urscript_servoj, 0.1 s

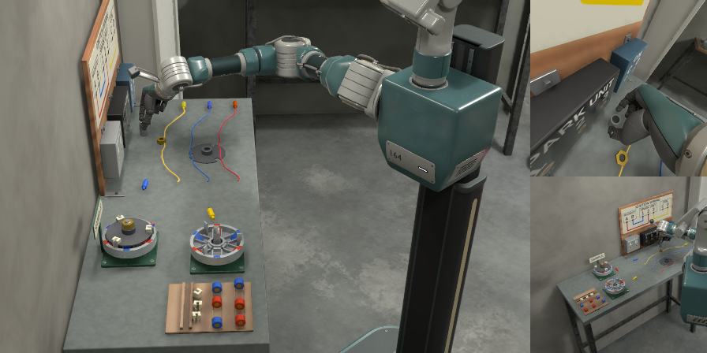R joints 123 111 -119 93 -141 82 -71, 312 -725 43, 31 -14 -94, -42 -91 -1, 20, tips 15 22 124, 15 71 126, 6 43 75, -10 40 66, -22 39 59. Torso joints 630. Base. Camera 1256 846 1063, -55 -62 -55, -75 66 1
servoj([2.1410, 1.9309, -2.0827, 1.6192, -2.4633, 1.4292, -1.2383])
rq_move(203)
set_thumb([0.015, 0.022, 0.124])
set_index([0.015, 0.071, 0.126])
set_middle([0.006, 0.043, 0.075])
set_ring([-0.010, 0.040, 0.066])
set_little([-0.022, 0.039, 0.059])
set_torso([0.630])
set_base([0.000, 0.000, 0.0000])

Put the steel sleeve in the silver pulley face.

servoj([2.1473, 1.9341, -2.1012, 1.6160, -2.4683, 1.4161, -1.2303])
rq_move(225)
set_thumb([0.015, 0.028, 0.124])
set_index([0.015, 0.065, 0.126])
set_little([-0.021, 0.039, 0.060])
set_base([0.000, 0.000, -0.0004])
